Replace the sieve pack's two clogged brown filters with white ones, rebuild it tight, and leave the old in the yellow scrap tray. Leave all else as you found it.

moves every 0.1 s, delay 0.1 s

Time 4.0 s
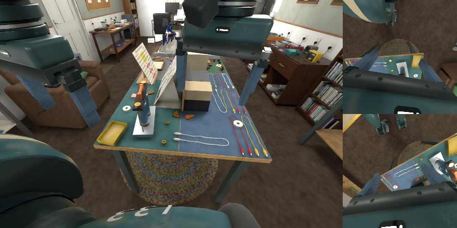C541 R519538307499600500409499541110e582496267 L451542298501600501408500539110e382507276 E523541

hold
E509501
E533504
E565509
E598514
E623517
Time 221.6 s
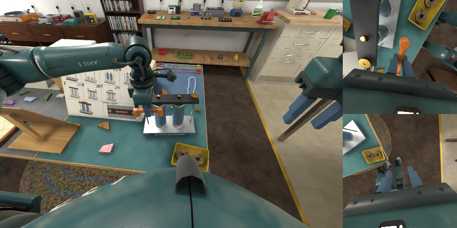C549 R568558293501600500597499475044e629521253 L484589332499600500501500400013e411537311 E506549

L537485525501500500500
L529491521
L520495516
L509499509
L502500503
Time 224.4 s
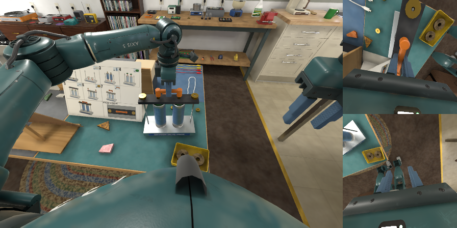C549 R568558293501600500597499475044e629521253 L498588352499600501501501400013e430536317 E506549

L500505500
L500505500
L500505500
L500505500
hold
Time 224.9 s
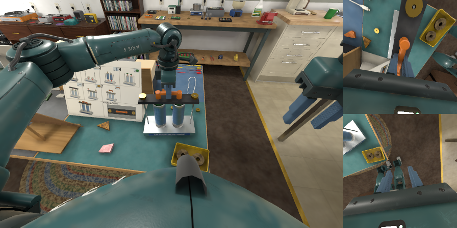C549 R568558293501600500597499475044e629521253 L498590352499600500501500400013e430537317 E506549

hold
L500500501
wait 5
L501503501
L501506501
L501509501
L501511501
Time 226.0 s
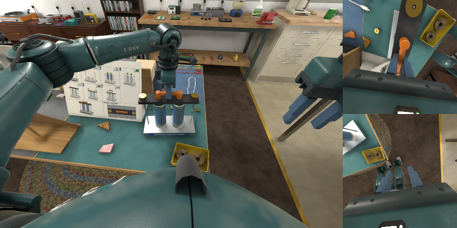C549 R568558293501600500597499475044e629521254 L498590352499600500501500400013e431537317 E506549

L500513501
L500514501
L501510501
L501507501
L501503501
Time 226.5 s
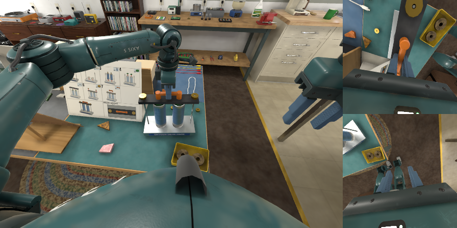C549 R568558293501600500597499475044e629521254 L498590352499600501501501400013e430537317 E506549

L501500501
L501498501
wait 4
L501499501
hold
L501500501
hold
hold
L500500500
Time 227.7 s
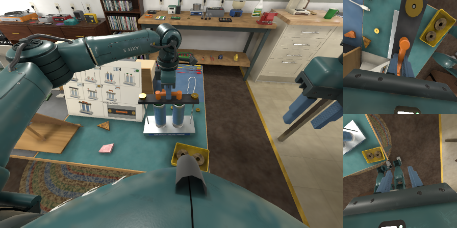C549 R568558293501600500597499475044e629521253 L498590351499600501501501400013e430537317 E506549

hold
hold
hold
L500500500500500500527
hold
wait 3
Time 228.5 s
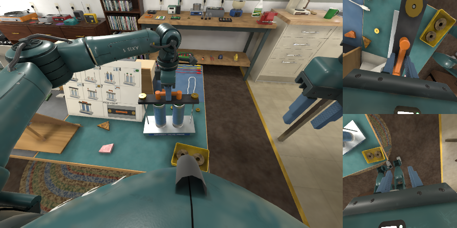C549 R568558293501600500597499475044e629521253 L498590351499600501501501400036e430537317 E506549

hold
hold
hold
L501495501
L501489501
L501483501
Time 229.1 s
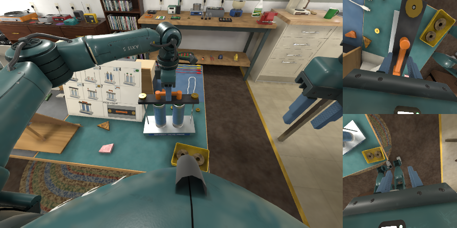C549 R568558293501600500597499475044e629521253 L498588352499600501501501400040e430536317 E506549

L499479499
L493477495
L485477490
L476476482
L469477475
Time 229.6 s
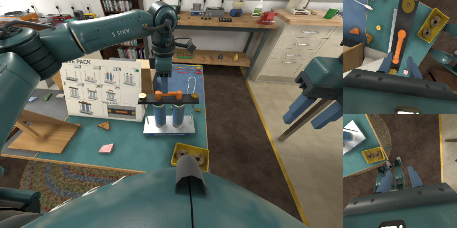C549 R568558293501600500597499475044e629521253 L491576347499600501501501400040e423531315 E506549

L466479471
L466481468
L466483467
L466485467
L465487466
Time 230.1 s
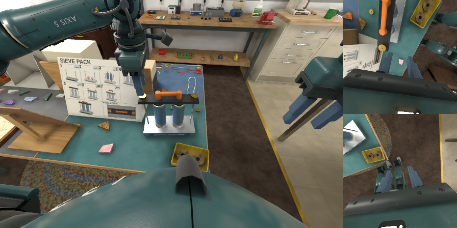C549 R568558293501600500597499475044e629521253 L473565331499600502501502400040e403527306 E506549

L464489465
L464490465
L464492466498500500500
L464494468
L466495471
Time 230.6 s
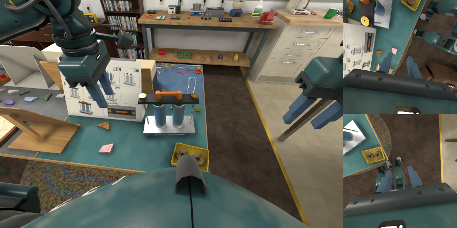C549 R568558293501600500597499475044e629521253 L453560313499600501501501400040e384528290 E506549

L473498477
L481500484
L490501493
hold
hold
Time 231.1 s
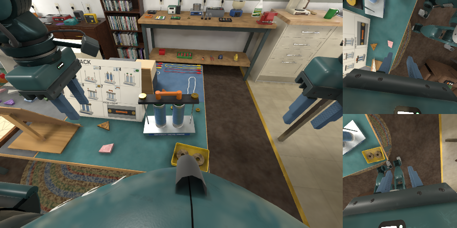C549 R568558293501600500597499475044e629521253 L444560306499600501501501400040e377530280 E506549

hold
hold
hold
hold
hold
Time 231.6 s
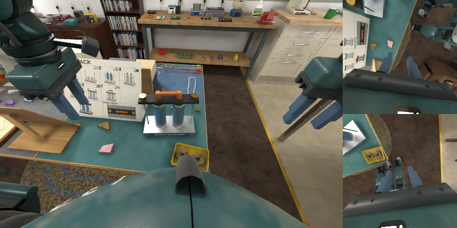C549 R568558293501600500597499475044e629521253 L444560306499600500501500400040e377530280 E506549

hold
hold
hold
hold
hold
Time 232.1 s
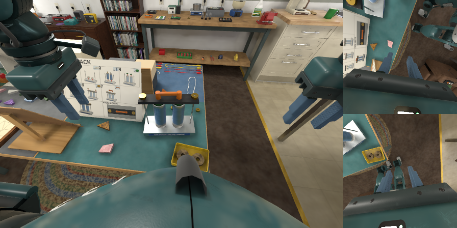C549 R568558293501600500597499475044e629521253 L444560306499600500501500400040e377530280 E506549

done
